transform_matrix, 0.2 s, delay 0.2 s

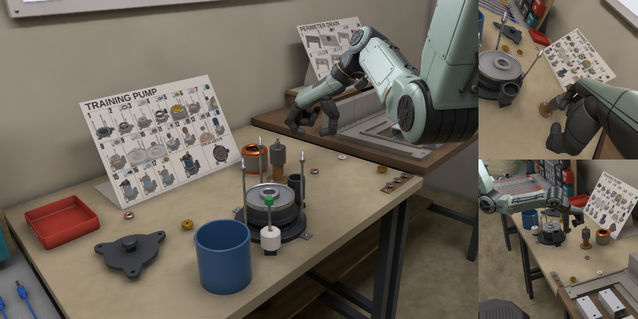R 562 -162 149, 8 -8 -99, 76 65 1, 19, tips 22 29 129, 23 83 130, 8 52 90, -14 48 80. Base. Camera -148 509 516, 78 -48 -40, -55 -83 -6
matrix: -0.648 0.757 0.082 0.562 0.753 0.653 -0.078 -0.162 -0.112 0.011 -0.994 0.149; gripper: 0.019; thumb: 0.022 0.029 0.129; index: 0.023 0.083 0.130; middle: 0.008 0.052 0.090; ring: -0.014 0.048 0.080
base: 0.000 0.000 0.000

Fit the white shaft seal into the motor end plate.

matrix: -0.506 0.857 0.099 0.596 0.843 0.516 -0.155 -0.252 -0.184 0.005 -0.983 0.114; thumb: 0.022 0.029 0.128; middle: 0.007 0.052 0.090
